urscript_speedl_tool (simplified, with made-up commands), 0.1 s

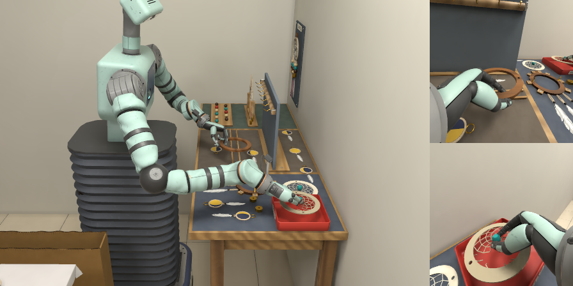R 275 735 1132, 71 60 38, 47 0 -88, 5, tips 13 27 104, 13 52 105, 5 37 53. L 30 720 1524, 19 67 -72, -97 1 -25, 5, tips 13 -26 104, 13 -51 105, 5 -37 54. Base. Camera 798, 0 42 91, 100 0 0

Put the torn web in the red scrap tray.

right: speedl(in_tool([0.003, 0.006, -0.004, 0.00, 0.00, 0.00]), a=5)
right: rq_move(255)
right: set_thumb([0.000, -0.040, 0.013])
right: set_index([-0.005, 0.033, 0.017])
right: set_middle([0.000, 0.000, 0.000])
left: speedl(in_tool([0.000, 0.000, 0.000, 0.00, 0.00, 0.00]), a=5)
left: rq_move(255)
left: set_thumb([0.000, 0.000, 0.000])
left: set_index([0.000, 0.000, 0.000])
left: set_middle([0.000, 0.000, 0.000])
set_base([0.000, 0.000, 0.00])
